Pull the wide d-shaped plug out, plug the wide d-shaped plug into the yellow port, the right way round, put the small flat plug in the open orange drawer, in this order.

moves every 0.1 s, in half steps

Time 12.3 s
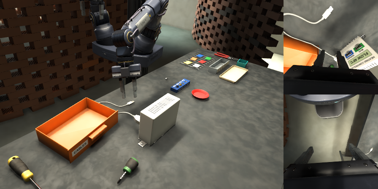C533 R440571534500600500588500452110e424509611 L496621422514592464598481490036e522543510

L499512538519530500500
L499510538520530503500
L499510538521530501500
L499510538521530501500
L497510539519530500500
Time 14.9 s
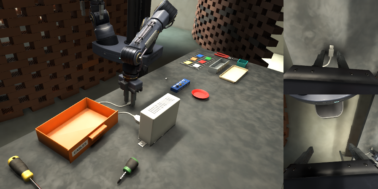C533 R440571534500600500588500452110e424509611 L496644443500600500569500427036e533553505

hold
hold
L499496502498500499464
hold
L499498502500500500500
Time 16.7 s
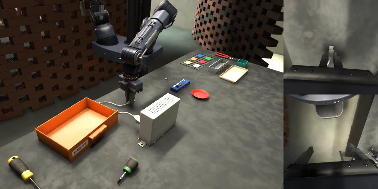C533 R440571534500600500588500452110e424509611 L496643443500600500569500427015e533553505

L497418503
L494406504500498500500
L493392502500496500500
L495392502
L495390502500498500500e494476517
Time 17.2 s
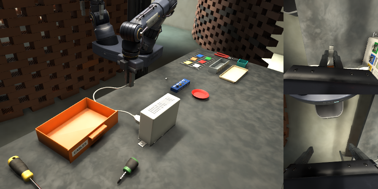C533 R440571534500600500588500452110e424509611 L495619443500600500570500428015e532544511

L494390504500498500500e491480514
L492392504500498500500e483484511
L489394500500498500500e473488505
L478396496500496500500e457500495
L465402492498494499500
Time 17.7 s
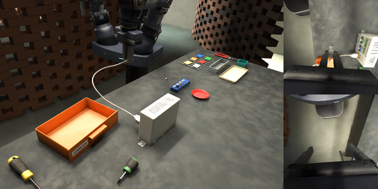C533 R440570534500600500588500452110e424509611 L491588443499600500572500431015e526540513

L454430486490488503500
L447454481482480509500
L439474474479474512500
L430486469476474513500
L425498461476474513500
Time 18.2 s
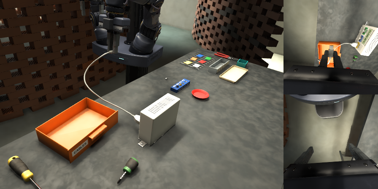C533 R440571534500600500588500452110e424509611 L475579435493598483584497447015e516540513

L427502453476474515500
L436506446473480516500
L444508442470486519500
L453512441467488520500
L462518440467488520500
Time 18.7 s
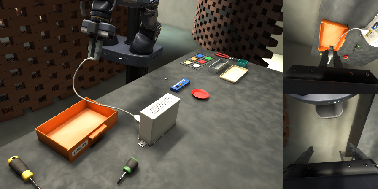C533 R440571534500600500588500452110e424509611 L460582420483589458592499462015e510543512

L471528443471488517500
L476540449476490515500
L480566459488494509500
L485588469502498501500
L491598478507500498500
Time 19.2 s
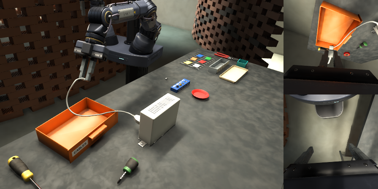C533 R440571534500600500588500452110e424509611 L455599409480583448595503468015e508550507

L496596488508500496500
L501580496506500496500e495546479
L501560498505500498500e496540486
L500532500
hold
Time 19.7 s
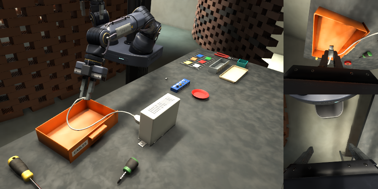C533 R440571534500600500588500452110e424509611 L454615407482586452595502468015e505561503

hold
hold
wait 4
L500526506503502497500
L499554508506504496500
L499576510508504494500
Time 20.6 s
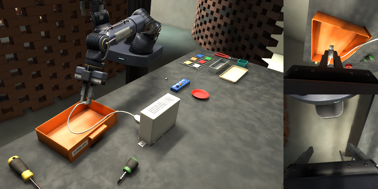C533 R440571534500600500588500452110e424509611 L454623408483588455594501466015e505563502

L499576510510502495500
L499570510508502494500
L500556506506502496500
L501542504
L501534504
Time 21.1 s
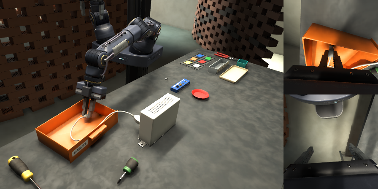C533 R440571534500600500588500452110e424509611 L454639409485591460594500465015e501573500

L501520504
L501508503500500500517
L501500503
hold
hold
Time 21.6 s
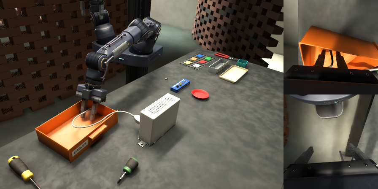C533 R440571534500600500588500452110e424509611 L454641409485591461594500465032e501574499

hold
L499498502
hold
hold
hold
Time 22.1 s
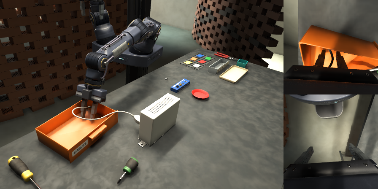C533 R440571534500600500588500452110e424509611 L454641409485591461594500465032e501575499

hold
hold
hold
L505474515
L510446527
L515418535
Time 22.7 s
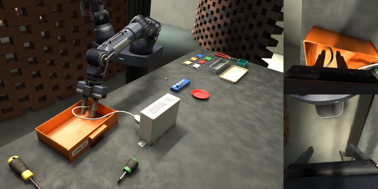C533 R440571534500600500588500452110e424509611 L455636411485591460594500465032e504568500

L513410541
L515402541
L515400541e535434527
L515398541
L515406537
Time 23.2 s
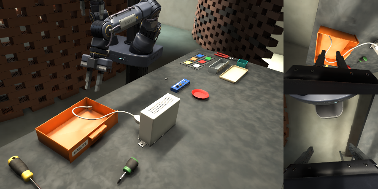C533 R440571534500600500588500452110e424509611 L459611421485590460594500465032e514548508

L512420532
L508436524
L505464515
hold
hold
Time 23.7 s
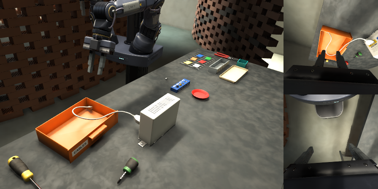C533 R440571534500600500588500452110e424509611 L461598426485591460594500465032e516541512

hold
hold
hold
hold
hold
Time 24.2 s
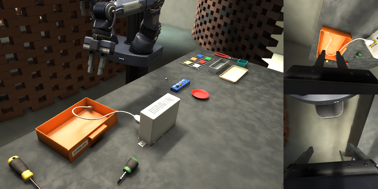C533 R440571534500600500588500452110e424509611 L461598426485591461594500465032e516541512

hold
hold
hold
hold
hold
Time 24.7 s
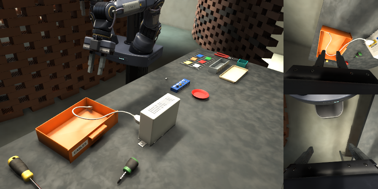C533 R440571534500600500588500452110e424509611 L461598426485591461594500465032e516541512

done
